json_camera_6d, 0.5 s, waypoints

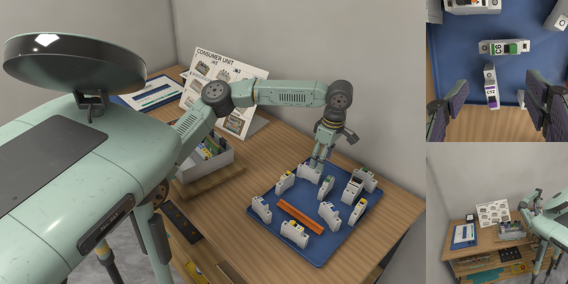R 363 59 1020, 2 78 63, -70 46 -55, 68. Base. Camera 829, -4 -78 -63
{"arm": {"position": [0.363, 0.059, 1.020], "rotation": [0.716, 0.424, -0.555, -0.697, 0.462, -0.548], "gripper": 0.068}, "base": [0.000, 0.000, 0.000]}

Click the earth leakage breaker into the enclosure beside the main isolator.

{"arm": {"position": [0.460, 0.094, 0.988], "rotation": [0.742, 0.402, -0.537, -0.670, 0.487, -0.561], "gripper": 0.068}, "base": [0.000, 0.000, 0.000]}
